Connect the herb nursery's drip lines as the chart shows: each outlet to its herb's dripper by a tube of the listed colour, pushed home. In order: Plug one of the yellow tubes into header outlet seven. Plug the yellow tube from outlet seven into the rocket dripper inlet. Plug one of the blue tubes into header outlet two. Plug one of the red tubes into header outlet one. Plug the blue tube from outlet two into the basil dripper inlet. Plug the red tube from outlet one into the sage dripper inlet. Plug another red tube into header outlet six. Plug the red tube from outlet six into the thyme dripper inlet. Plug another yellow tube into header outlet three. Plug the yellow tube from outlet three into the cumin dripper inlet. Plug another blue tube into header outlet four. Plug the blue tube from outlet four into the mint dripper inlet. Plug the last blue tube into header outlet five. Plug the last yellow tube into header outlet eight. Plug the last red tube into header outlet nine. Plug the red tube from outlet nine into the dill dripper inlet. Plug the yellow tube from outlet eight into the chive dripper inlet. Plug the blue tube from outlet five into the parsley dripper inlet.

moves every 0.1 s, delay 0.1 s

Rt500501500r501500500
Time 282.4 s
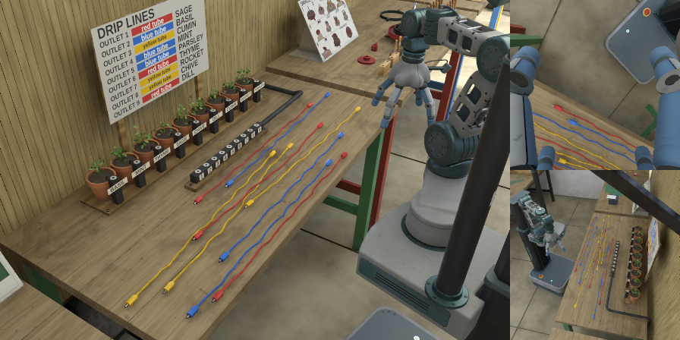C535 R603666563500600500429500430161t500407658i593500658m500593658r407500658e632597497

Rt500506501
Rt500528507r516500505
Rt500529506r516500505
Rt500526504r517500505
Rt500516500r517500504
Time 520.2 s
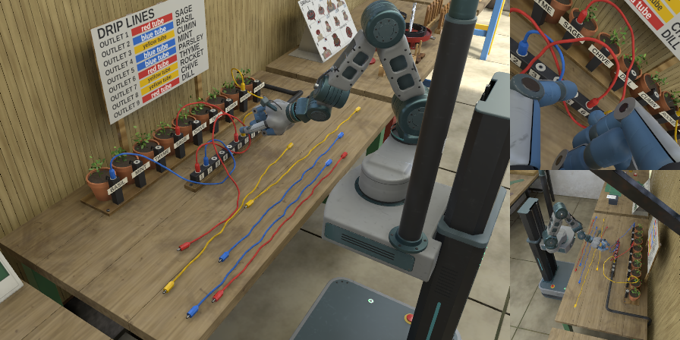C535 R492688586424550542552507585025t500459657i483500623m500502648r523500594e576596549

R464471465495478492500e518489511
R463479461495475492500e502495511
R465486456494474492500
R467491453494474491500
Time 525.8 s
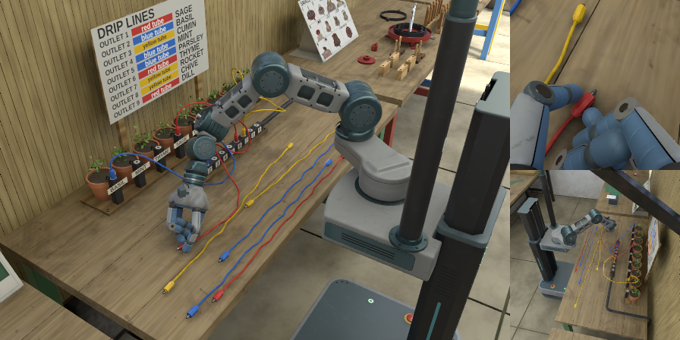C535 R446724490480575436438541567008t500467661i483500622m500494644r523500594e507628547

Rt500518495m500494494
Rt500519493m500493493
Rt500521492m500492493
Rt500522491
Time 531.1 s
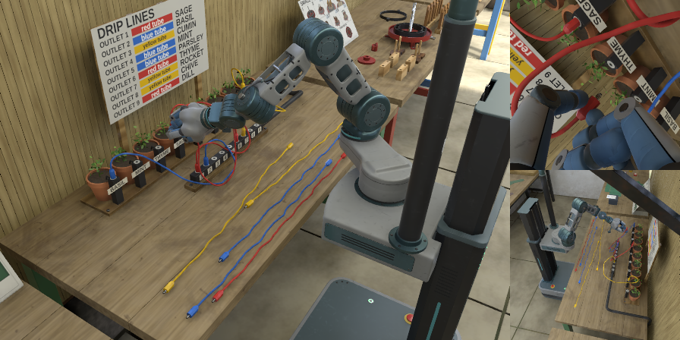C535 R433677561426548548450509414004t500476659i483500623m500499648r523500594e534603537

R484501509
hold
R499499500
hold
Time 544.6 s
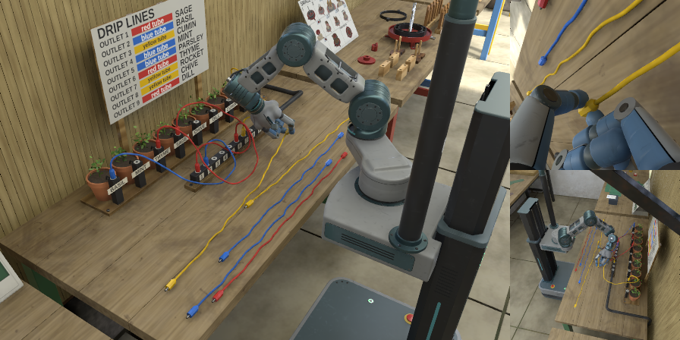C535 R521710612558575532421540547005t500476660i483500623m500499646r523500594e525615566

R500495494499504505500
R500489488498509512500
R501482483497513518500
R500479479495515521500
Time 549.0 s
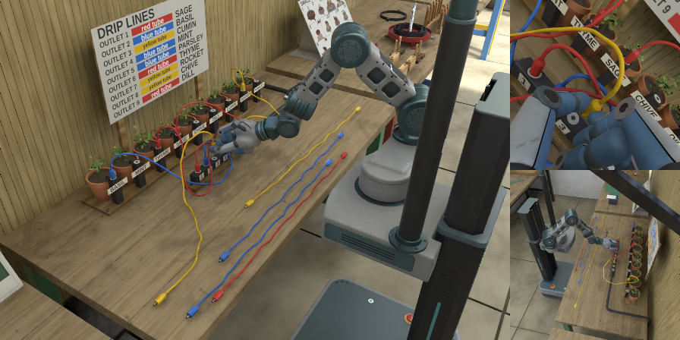C535 R466703578414546524530507595004t500479658i483500623m500502649r523500594e558612554

R500508499501500500500
R498506502
R497505502
R498504502
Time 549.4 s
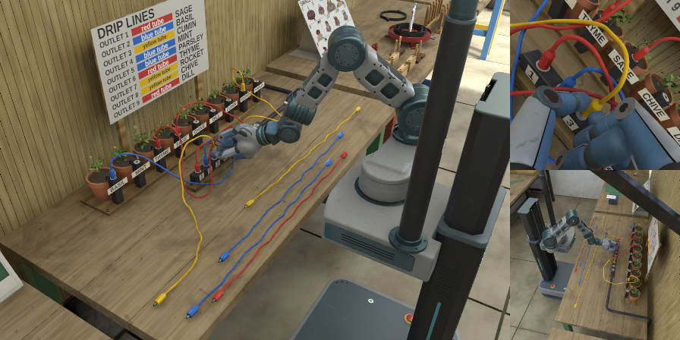C535 R466707577414545524529505596004t500479658i483500623m500502649r523500594e556614554

R499503501
R500503500
R501503500
hold
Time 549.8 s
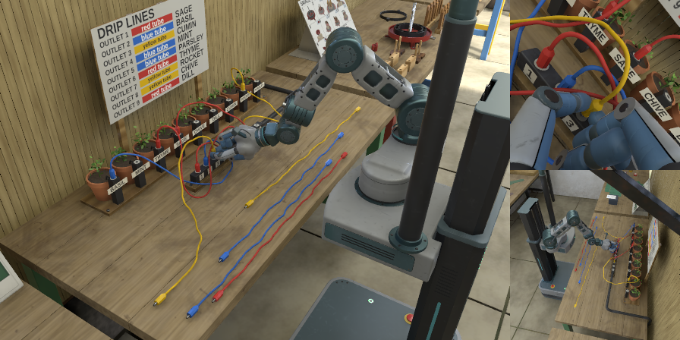C535 R466708577414545524529505595004t500480658i483500623m500503649r523500594e555615554

hold
R500502500
hold
hold
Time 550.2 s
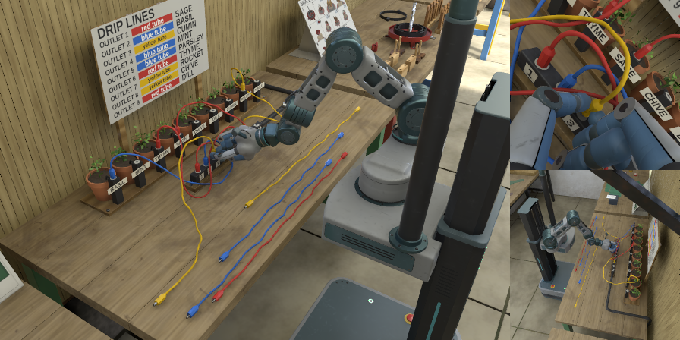C535 R466708577414545524529505595004t500480658i483500623m500503649r523500594e555615554

R500505500
R500508500
R500511500
R501512500
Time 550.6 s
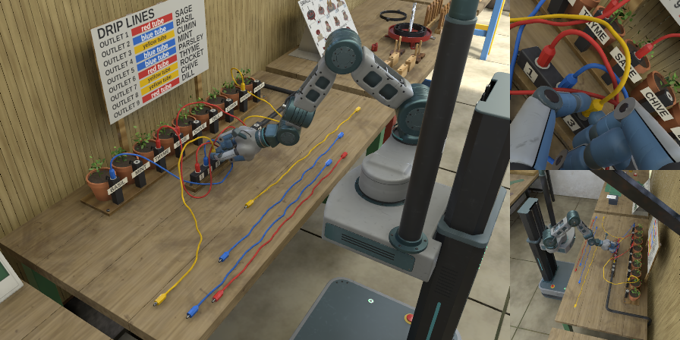C535 R466709577414545524529505595004t500480658i483500623m500503649r523500594e554616554

R501511500
hold
R500503500
R500499500
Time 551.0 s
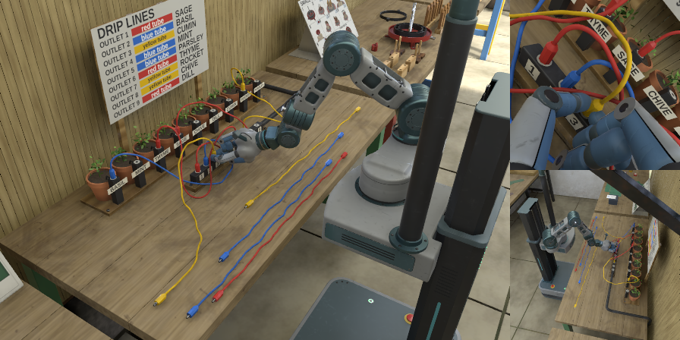C535 R466710577413544524529505596004t500480658i483500623m500503649r523500594e553617555

R500498500
hold
hold
hold
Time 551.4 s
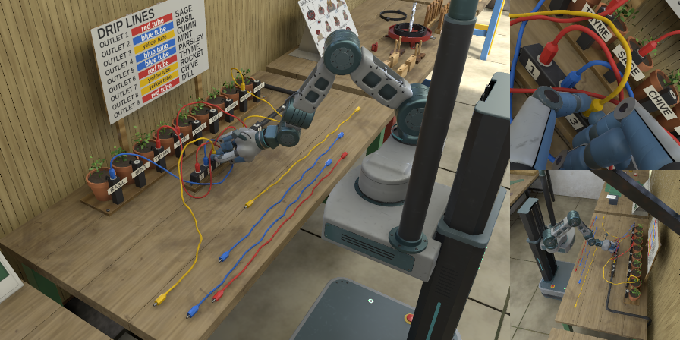C535 R466710577414546524529505595004t500481658i483500623m500503650r523500594e554616554

Rt500490500m500499500
Rt500493498m500499500
Rt500493498m500501500
Rt500491499m500501500
Rt500488502
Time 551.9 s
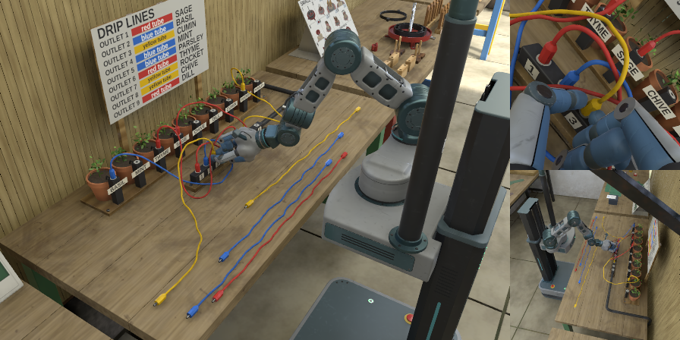C535 R466710577414545524529505595010t500474656i483500623m500503650r523500594e554616554

Rt500491502
Rm500499500
hold
hold
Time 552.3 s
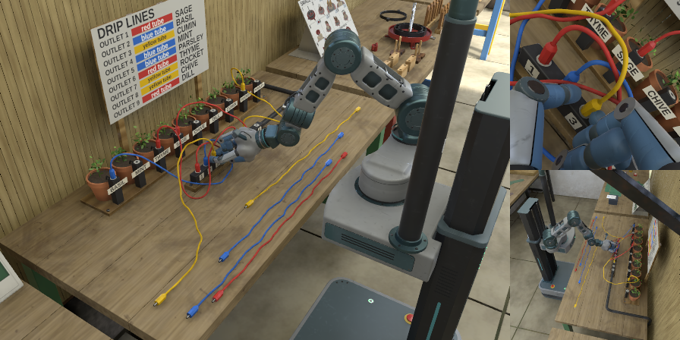C535 R466710577414545524529505595020t500465657i483500623m500504650r523500594e554616554

R507498498
R515496496
R523492493
R528487492
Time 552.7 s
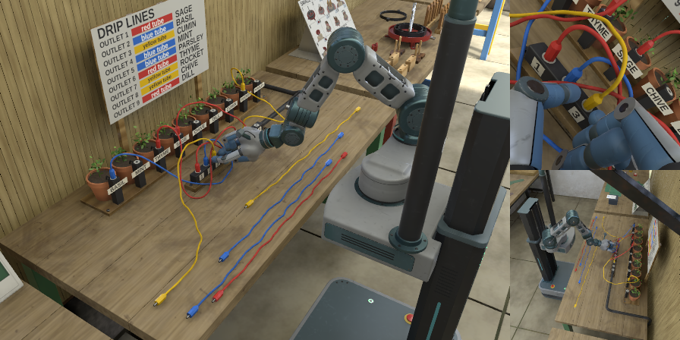C535 R470708576414545524529505596021t500464657i483500623m500503650r523500594e556615554

R530476491
R528466490500498499500
R512460485500494497500
R492459479499490495500
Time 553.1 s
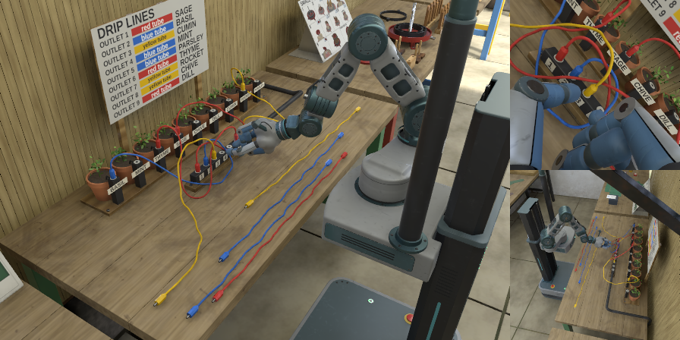C535 R482697572414546522527505596021t500463657i483500623m500503650r523500594e568605550

R476462475498487494500
R469465472498485493500
R466471468498483493500e501495505
R466477464498482492500
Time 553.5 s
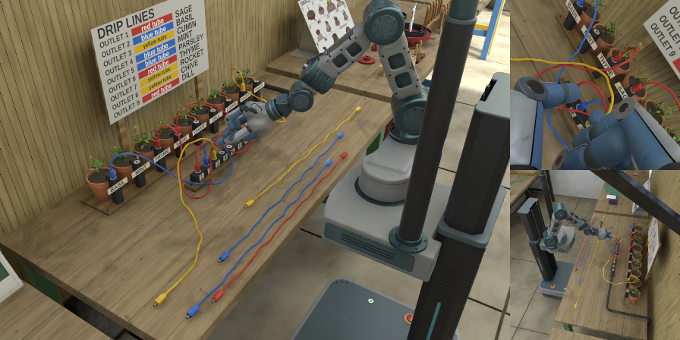C535 R472682560416554505509505599021t500463657i483500623m500503650r523500594e577595552

R467484461498482492500
R467490459498481492500
R469495457497481492500
R472496455497481492500
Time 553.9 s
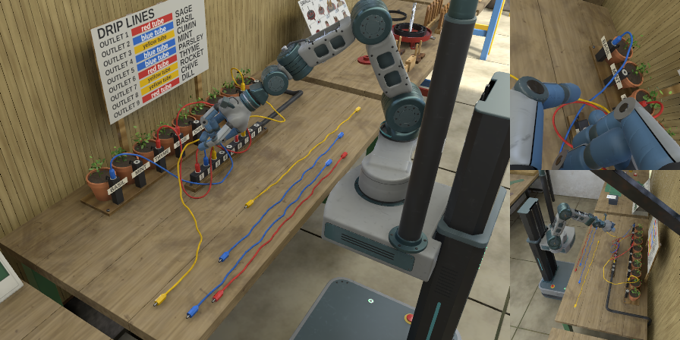C535 R458676543425563482483508598021t500463657i483500623m500503650r523500594e570596554

R475498453498482492500
R477499451498482492500
R479500450497482492500
R482500450497482493500
